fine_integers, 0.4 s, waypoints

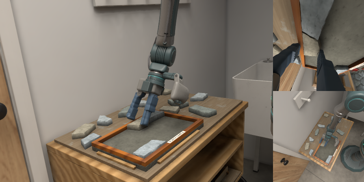R 531 212 54, 5 52 -86, -100 8 -2, 55. Base. Camera 2 836 397, 63 -72 -27, -77 -64 -9
53083,21155,5406,-18313,19684,4941,5471,0,0,0

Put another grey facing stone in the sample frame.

53158,21125,6897,-18267,19734,4916,5472,-2,6,2
